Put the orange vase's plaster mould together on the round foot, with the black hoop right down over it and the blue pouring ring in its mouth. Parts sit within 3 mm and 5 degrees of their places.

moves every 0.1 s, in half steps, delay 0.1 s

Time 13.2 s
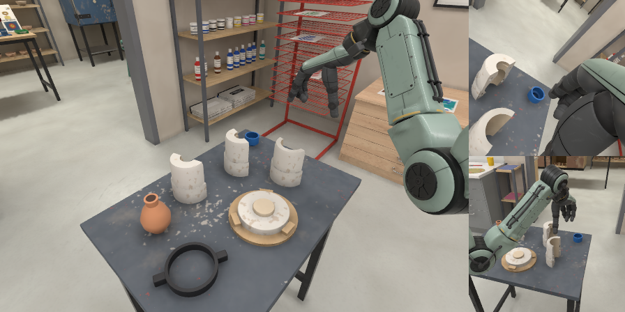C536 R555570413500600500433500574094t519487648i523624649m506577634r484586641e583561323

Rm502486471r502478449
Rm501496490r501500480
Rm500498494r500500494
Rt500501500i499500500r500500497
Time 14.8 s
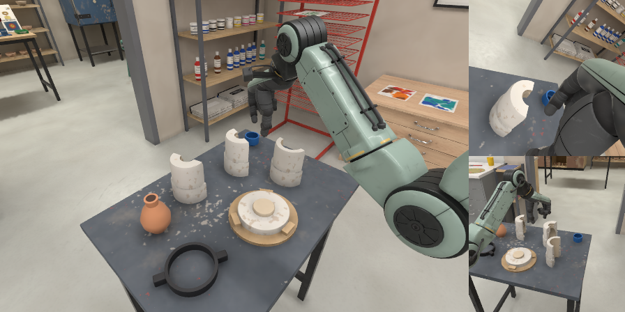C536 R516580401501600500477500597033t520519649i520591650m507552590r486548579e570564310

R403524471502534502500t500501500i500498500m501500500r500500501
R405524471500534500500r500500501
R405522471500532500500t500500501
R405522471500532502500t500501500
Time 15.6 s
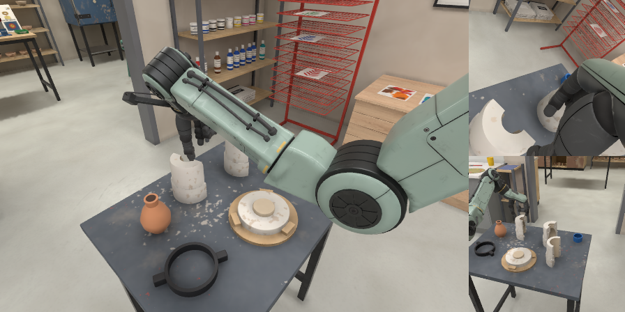C536 R474591388500600500527499596029t520522649i520589650m508552590r486548580e543555313

R460508486500514502500
R475506492500510500500
R488502496
hold
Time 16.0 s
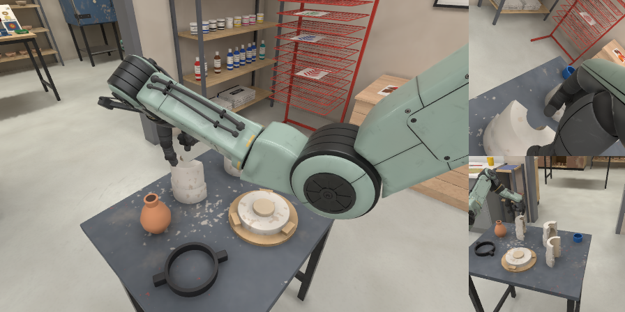C536 R466593386500600501537499593029t520522649i520589650m508552590r486548580e533549314

R500500500
hold
hold
R500504502500506502500
R498508502500512502500
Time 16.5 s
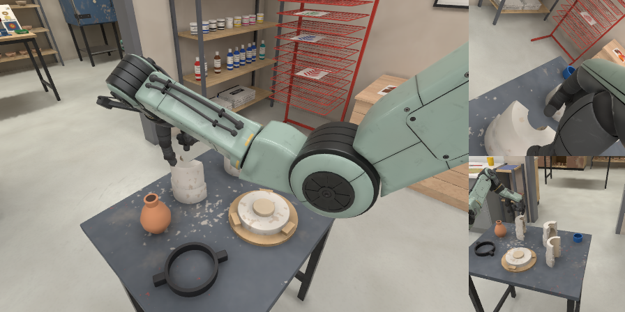C536 R466593386500600500537500593029t520522649i520589650m508552590r486548580e533549314

R496516501498512500500
R495526503498510500500
R497532504500506500500
R500534500
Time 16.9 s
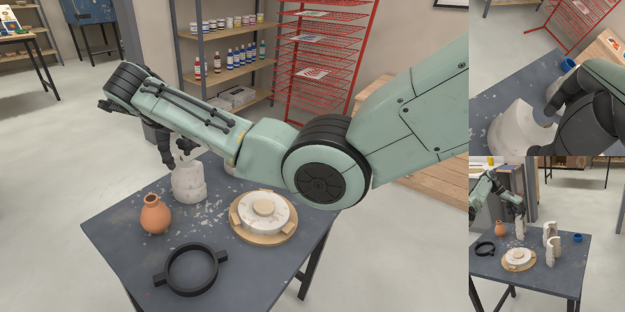C536 R465598386500600499545501589029t520522649i520589650m508552590r486548580e530547316

R500534498
R500534500
R500530500
R500524500
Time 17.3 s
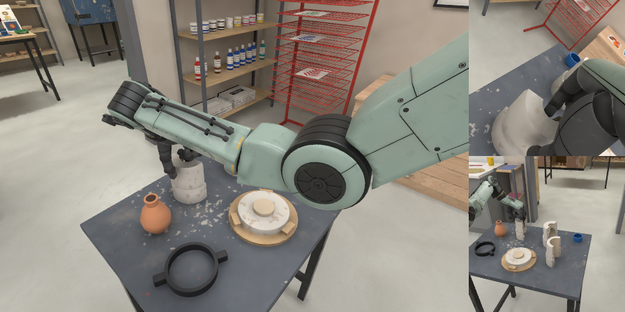C536 R465605386500600500545500589029t520522649i520589650m508552590r486548580e530547315

R500516500
hold
hold
hold
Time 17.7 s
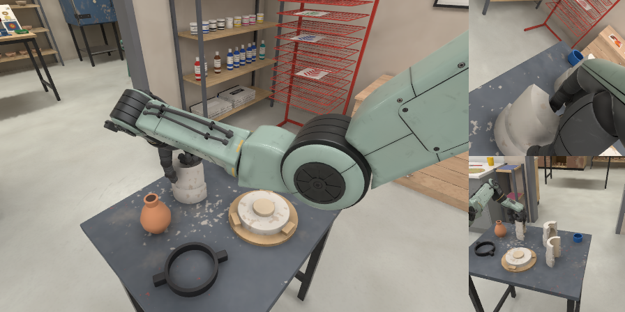C536 R465608386500600500545500589029t520522649i520589650m508552590r486548580e530547315

hold
R502500500500502500500t500503500i500497500
R502502498t500505500i500495500
Rt500505500i500495500
Rt500504500i500495500
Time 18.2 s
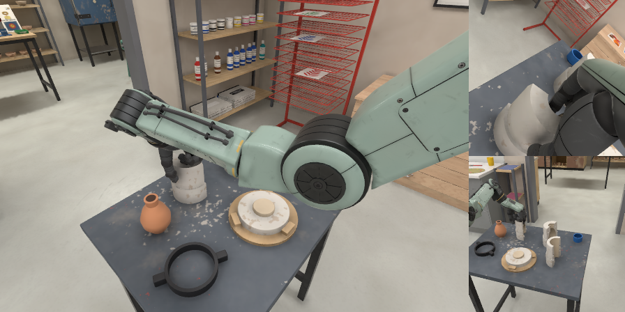C536 R465608386500600500546500589024t520526649i520586650m508552590r486548580e530547315

Rt500504500i500495500
Rt500504500i501495500
Rt500504500i500499500
Rt499500500i500498500
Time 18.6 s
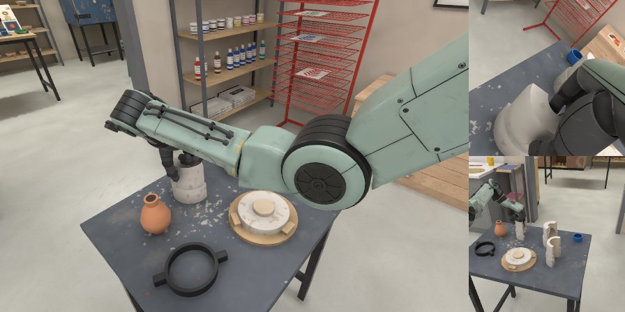C536 R465608386500600500546500589018t520530649i520582650m508552590r486548580e530547315

Rt500507498i501491498m499500499r500500499
Rt501515496i502483495m500500496r500500496
Rt502520495i503479494
Rm500500496r500500496
Rt502520495m500500496r500500497
R500496502m500500496r500500497
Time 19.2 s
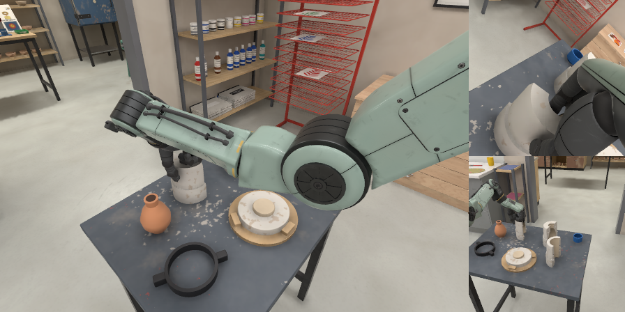C536 R465608386500600499546501589015t520531648i520579650m508552586r486549576e530547315

R500486502m500500496r500501497
R500472500498500498500
R509460497496492497500m500500496r500501497
R521454495496484499500
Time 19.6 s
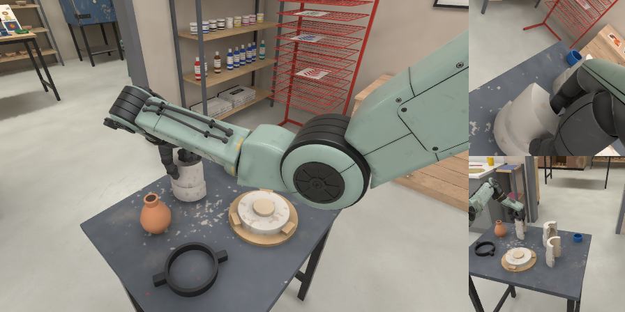C536 R465606386500600499546501589015t520532649i520579650m508552581r486549572e530547316

R534466491496476499500m500500497r500501497
R540480488498468500500m500501498
R543486484500466500500
R543486484500466500500m500501499r500501499
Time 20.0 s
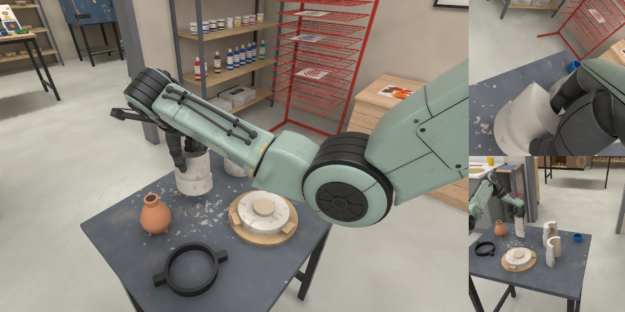C536 R472599384501600496529503596015t520532649i520579650m508553577r486551569e539553312

R543486486500466500500
R545488487500466500500
R545488487500466500500
R545486487500466500500
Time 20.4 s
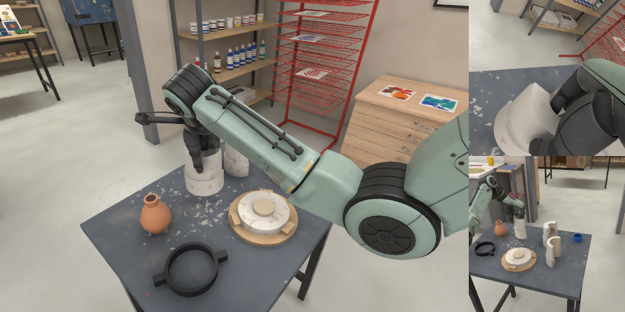C536 R481596381502600497502503600015t520532649i520579650m508554576r486551568e553561306

R543486484500466500500
R543488484500466500500
R545488487500466500500
R545486487500464500500
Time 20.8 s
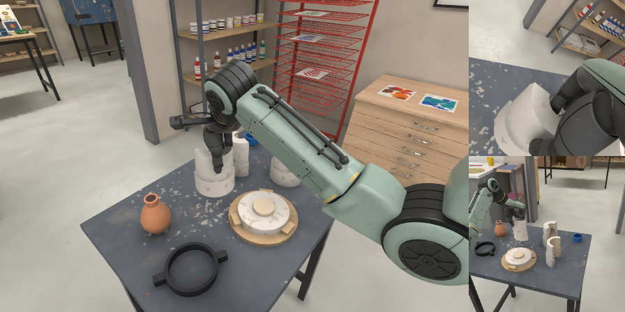C536 R491594378503600498476503597015t520532649i520579650m508554576r486552568e565565301

R543486486500466500500
R543486486500466500500
R543486484500466500500
R543488484500466500500
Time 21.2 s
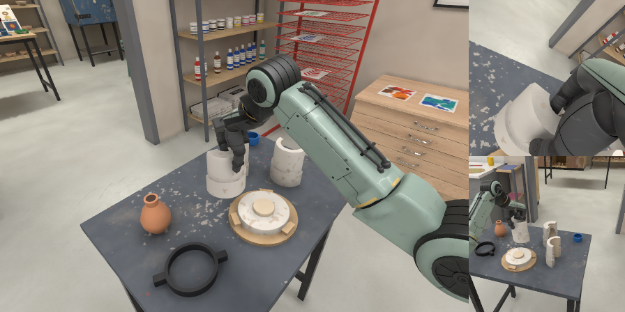C536 R501591375503600499450503587015t520532649i520579650m508554576r486552568e574567296

R545490487500466500500
R545492487500466500500
R543494486500466500500
R543498486498466500500
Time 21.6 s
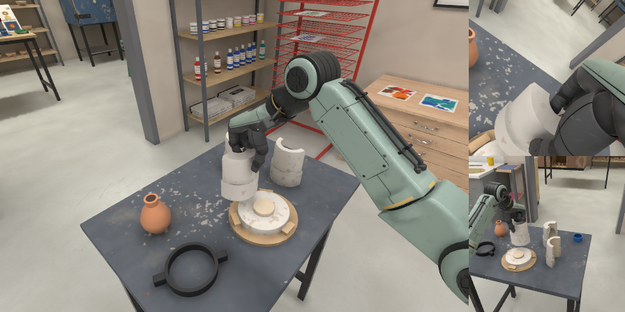C536 R511590372503600500429502570015t520532649i520579650m508554576r486552568e580568292

R543500486498466500500
R543502486500464500500
R545504487500464500500
R545508487500466498500
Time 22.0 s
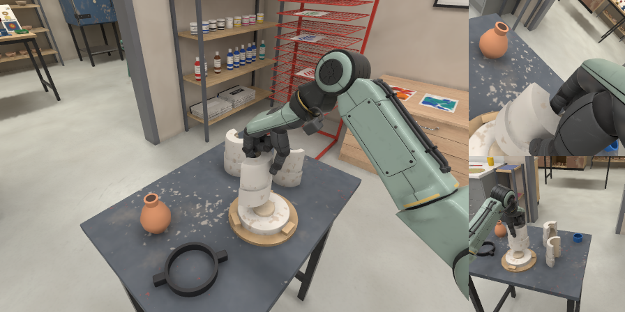C536 R520590369503600501413502549015t520532649i520579650m508554576r486552568e583568289

R538510488498470498500
R532508489498474500500
R524506491500480500500
R515504494498488498500
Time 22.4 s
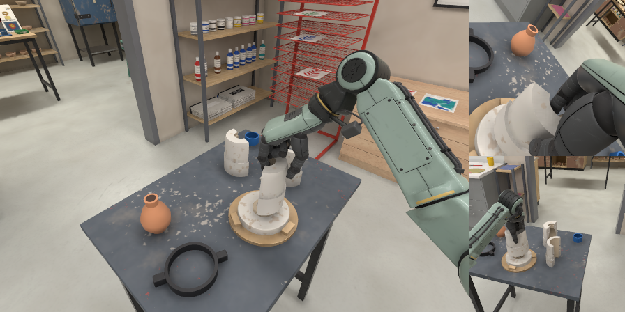C536 R529592366502600502404502526015t520532649i520579650m508554576r486552568e584568288

R509500497498494498500
hold
hold
hold
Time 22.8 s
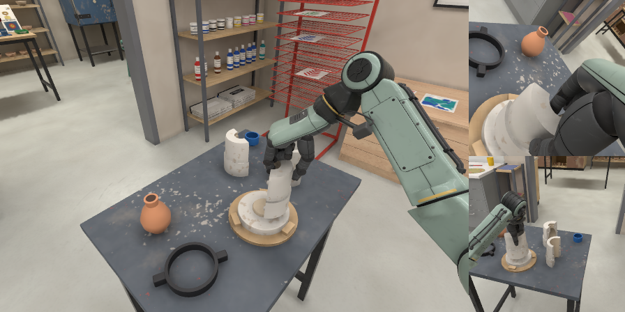C536 R531593365503600502402503520015t520532649i520579650m508554576r486552568e584568288

R498506500
R496516501498500500500
R495520503
R495520503500500498500
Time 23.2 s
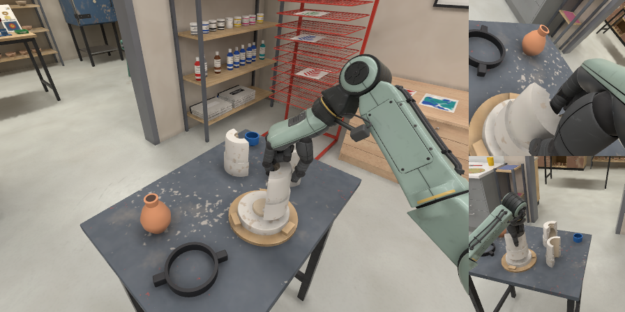C536 R530595365504600501402503521015t520532649i520579650m508554576r486552568e584568288

R496518499
R496510499500500500500
R498504500
hold
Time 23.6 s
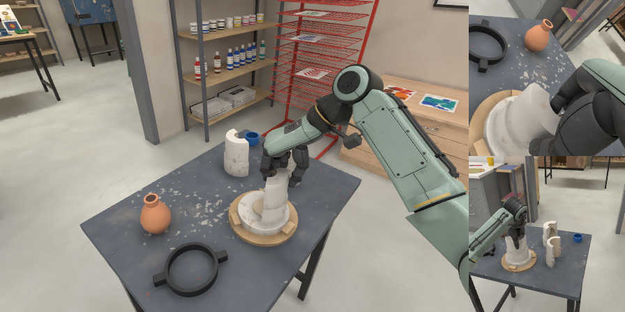C536 R530600366505600501402504521015t520532649i520579650m508554576r486552568e584568287

hold
R500496500
R500498500t500515496i502486496
R500500500t500505499i501495499
Rt500499500i500501500
R500500500
Rt500499500
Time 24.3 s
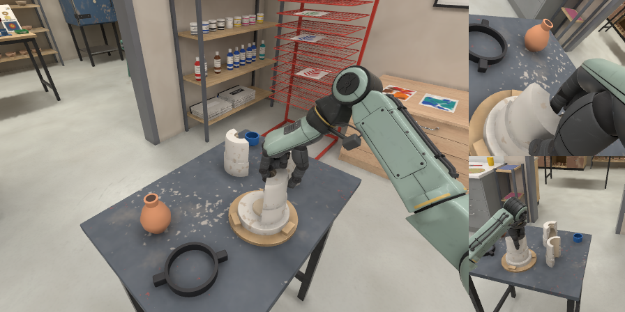C536 R529600366504600501402504521018t520530649i520581650m508554576r486552568e584568287

Ri500501500
Rt500497500i499503500
Rt500493500i499507500m500499503r500499503
R500498500t500493500i500508500m500499508r500498507
R500492500t500496500i500505500m500499510r500497508
R500480500m499500508r500498507
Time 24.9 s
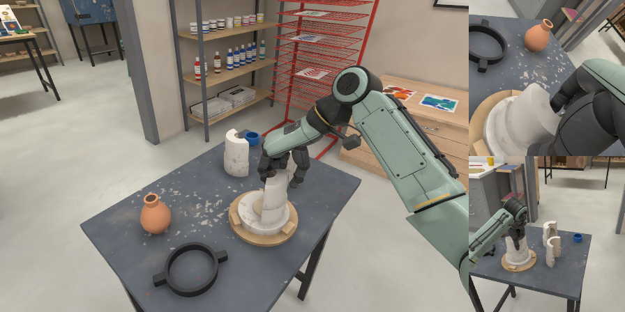C536 R529600366504600501402504521027t520524649i520587650m508553580r486550571e584568287

R500466500m499500505r500499505
R500458498m500500503
R500454500
R500456500r500500501
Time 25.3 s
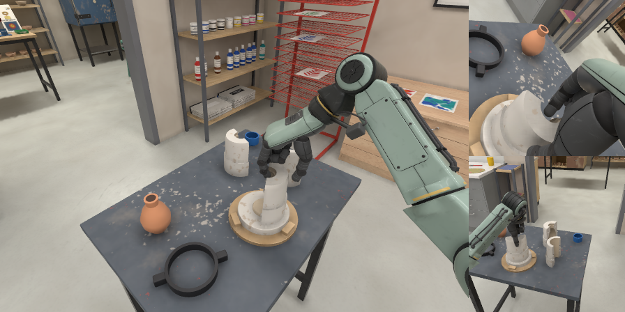C536 R529593366504600501402504521029t520522649i520589650m508552588r486548579e584568289

R500466500
R500478500m500500501
R500490500
hold
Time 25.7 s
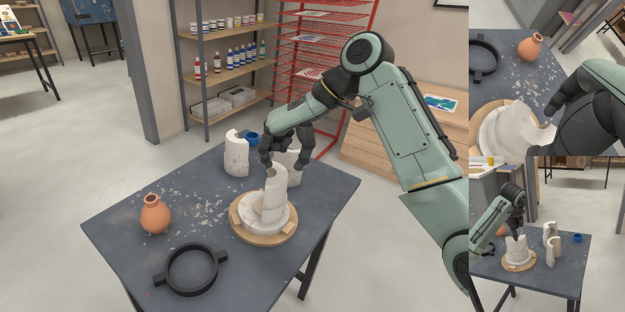C536 R529585366504600501402504521029t520522649i520589650m508552589r486548580e583568293

hold
hold
Rt500496501i500506501m499500505
Rt499486502i503517502m498506525
Rt500475501i506526501m497532550
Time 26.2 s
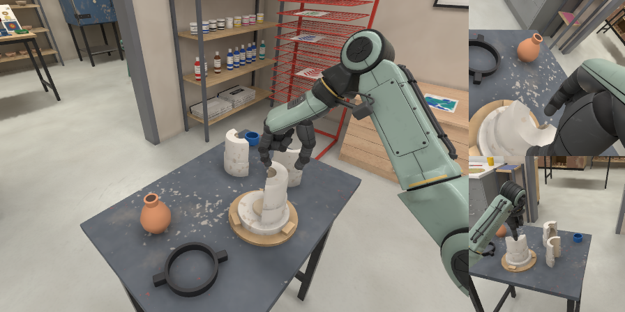C536 R529585366504600501402504521034t520520649i520594651m507552594r486548580e582568293

Rt500472498i506523499m500560551
Rt500479497i506516498m502559531
Ri506509497m502538509
Rm501519500
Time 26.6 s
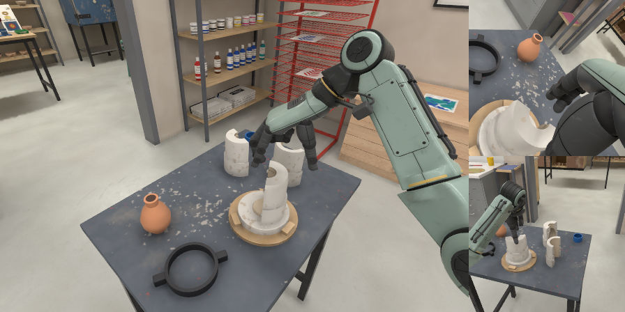C536 R529585366504600501402504520109t519489648i528622650m507613651r486548580e582568293

Ri502503499
Rm500505499
hold
hold
hold
